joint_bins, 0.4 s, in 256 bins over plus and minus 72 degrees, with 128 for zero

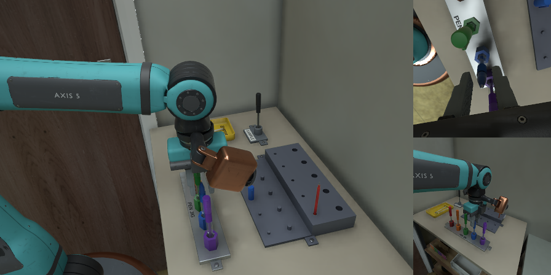R joints 9 -22 121 0 82 86, 424 -57 128, 0 0 -100, 100 -9 0, 28. Camera 363 -569 597, 13 82 -56, 97 -21 -8

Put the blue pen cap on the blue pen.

128 128 123 128 133 128 64
